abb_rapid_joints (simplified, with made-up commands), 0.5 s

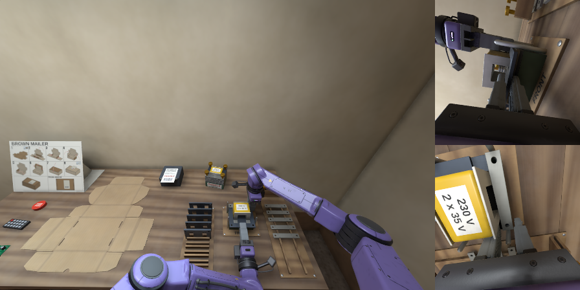R joints 58 44 114 86 33 108 -78, 551 -249 910, 0 0 -100, 99 -17 0, 27. L joints 55 -16 58 69 -62 111 -8, 458 -179 903, 98 -17 -2, -1 0 -100, 13. Torso joints 830. Base. Camera 138 -15 1565, 82 -13 -56, -16 -99 0
T_ROB_R: MoveAbsJ [58.2,44.3,113.9,86.0,33.4,108.0,-77.9], v10, fine, tool0;
T_ROB_R: g_MoveTo 26.8;
T_ROB_L: MoveAbsJ [55.1,-15.6,58.4,69.1,-62.1,110.7,-7.6], v10, fine, tool0;
T_ROB_L: g_MoveTo 12.8;
Set_torso [830.1];
Set_base [0.0,0.0,0.0];

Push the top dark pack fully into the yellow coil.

T_ROB_R: MoveAbsJ [59.0,47.7,114.9,88.3,34.2,110.1,-80.1], v30, fine, tool0;
T_ROB_L: MoveAbsJ [55.0,-15.0,57.8,72.5,-64.0,114.7,-10.4], v30, fine, tool0;
T_ROB_L: g_MoveTo 15.7;
